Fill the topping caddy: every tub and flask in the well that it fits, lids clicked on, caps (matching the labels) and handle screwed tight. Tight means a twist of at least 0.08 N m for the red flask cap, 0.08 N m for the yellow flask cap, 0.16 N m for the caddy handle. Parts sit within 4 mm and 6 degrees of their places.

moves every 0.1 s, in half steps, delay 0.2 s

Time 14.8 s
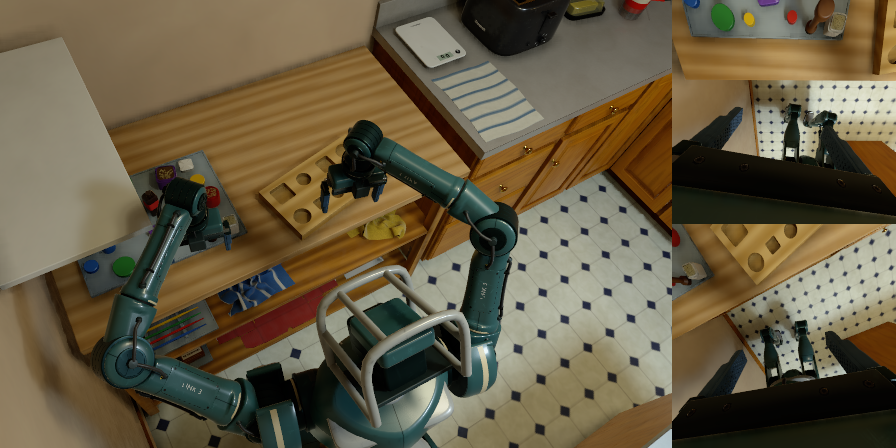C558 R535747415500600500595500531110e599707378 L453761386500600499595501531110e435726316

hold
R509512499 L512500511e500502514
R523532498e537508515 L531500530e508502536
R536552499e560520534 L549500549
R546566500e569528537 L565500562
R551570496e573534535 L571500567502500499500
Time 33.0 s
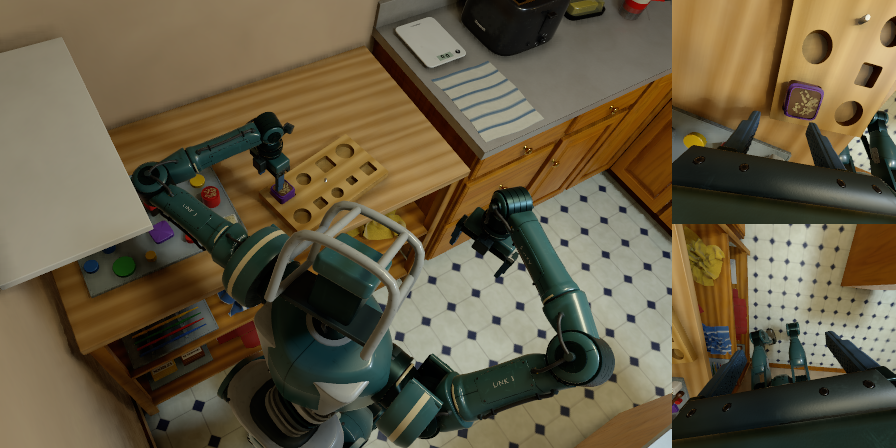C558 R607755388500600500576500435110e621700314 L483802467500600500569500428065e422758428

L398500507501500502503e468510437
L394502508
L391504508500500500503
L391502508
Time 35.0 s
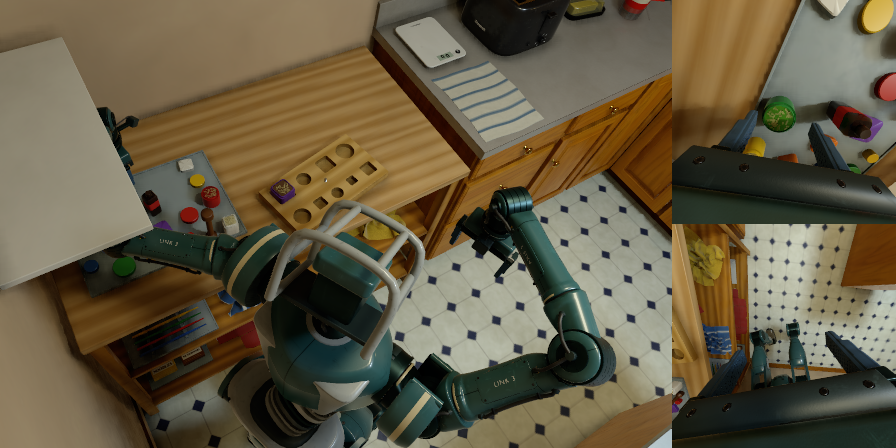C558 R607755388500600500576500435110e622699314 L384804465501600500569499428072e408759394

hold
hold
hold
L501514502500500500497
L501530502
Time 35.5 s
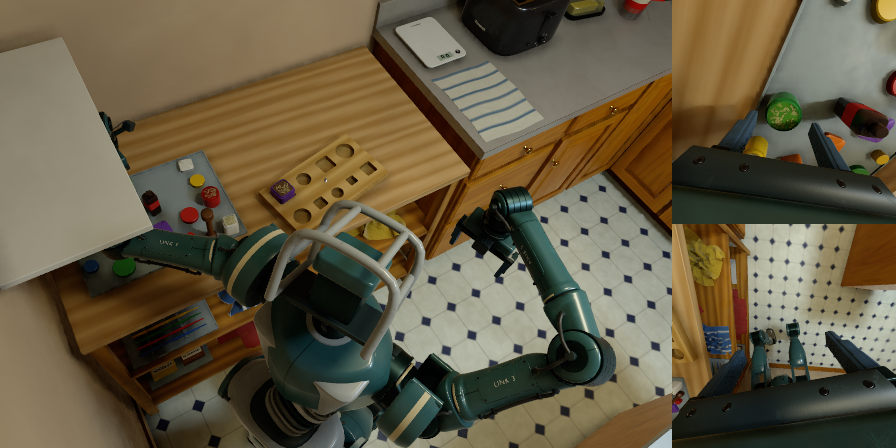C558 R607755388500600500576500435110e622699314 L383807464500600500569500428072e408760393

L499536503
L500534500e500516500
L500528500e500514500
L500520500e500508500
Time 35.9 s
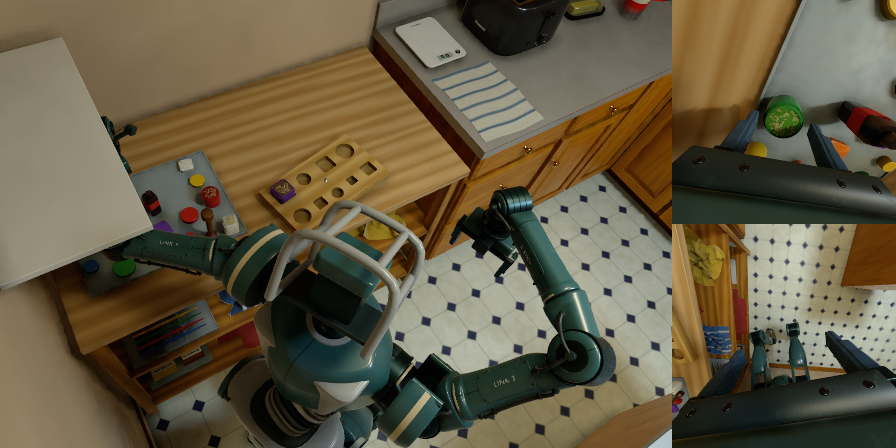C558 R607755388500600500576500435110e622699314 L383811464500600500569500428069e408762393

L500510500e500504500
hold
L500500500
L500500500500500500460
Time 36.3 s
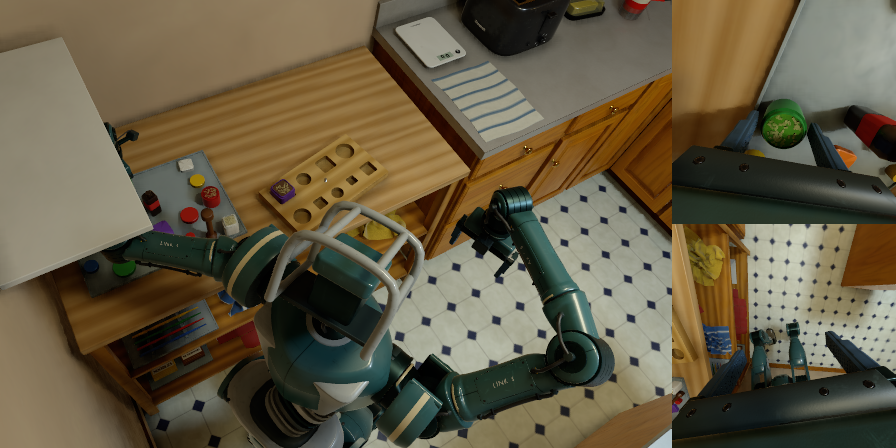C558 R607755388500600500576500435110e621700314 L383817464500600500569500428069e408764393

L500500500500498500460
L500500500500498500460
L500500500500500500460
L500500500500500500490
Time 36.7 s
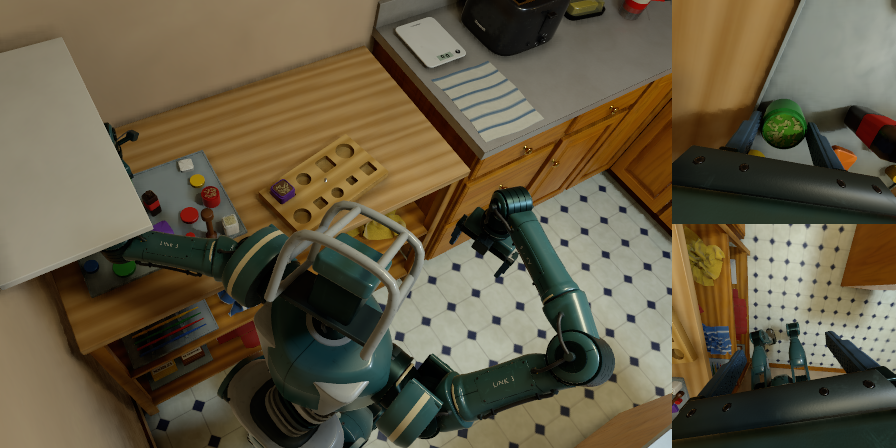C558 R607755388500600500576500435110e621700314 L383817464500600500570500428058e408764393

L500500500500500500490
L500500500500500500490
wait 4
L516476506
L537456511
L566458518
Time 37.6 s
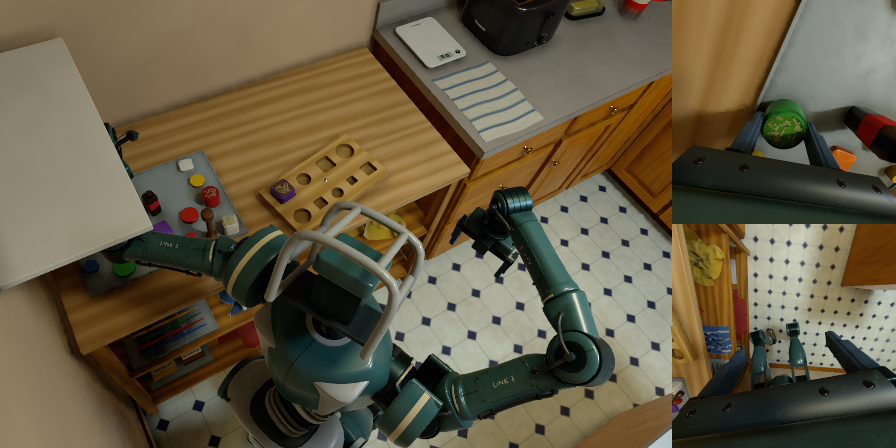C558 R607755388500600500576500435110e621700314 L383817464500600500570500428055e408764393

L590470525
L601482530
L604488530e505504525
L604492530e508508536
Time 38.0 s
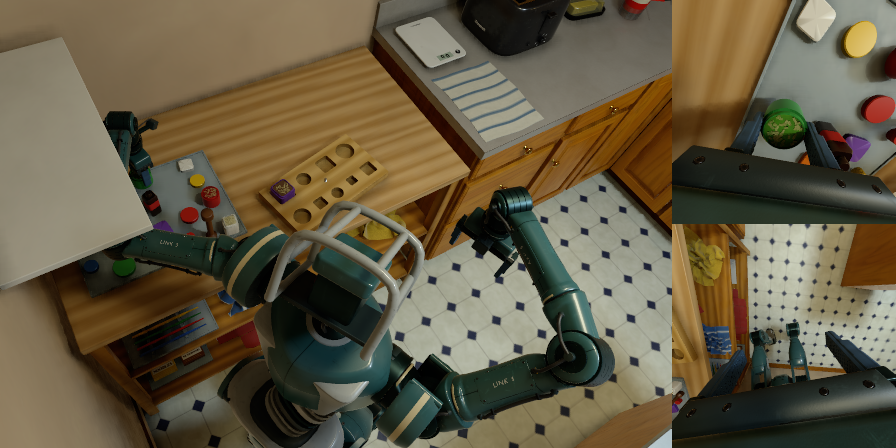C558 R607755388500600500576500435110e621700314 L399808469499600500570501428055e408762394

L604494530
L605492529
L604492527499500498500
L604492530
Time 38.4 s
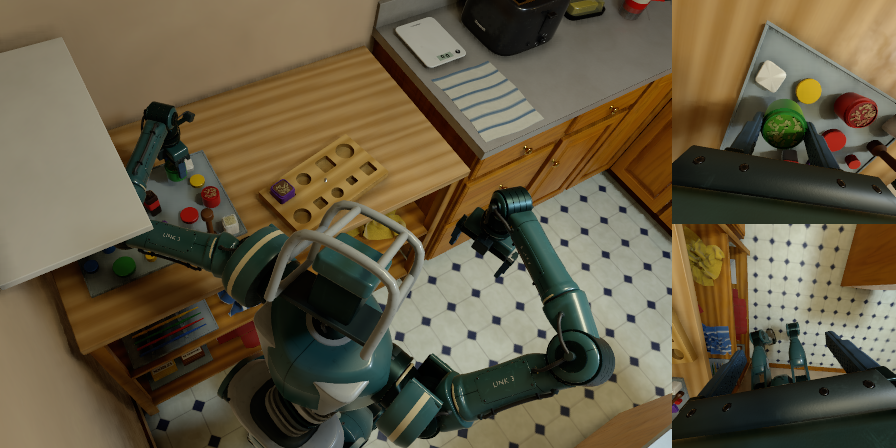C558 R607755388500600500576500435110e621699314 L422807476499600500570501428055e409762401

L604492530
L604492530
L603492529
L604492530
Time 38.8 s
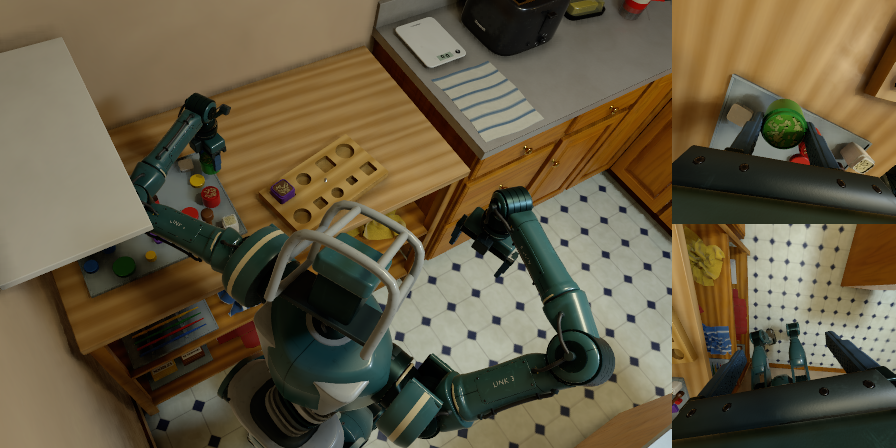C558 R607755388500600500576500435110e621699314 L445805482499600500570500428055e413760413

L604492530
L603492529
L603492529
L604492530
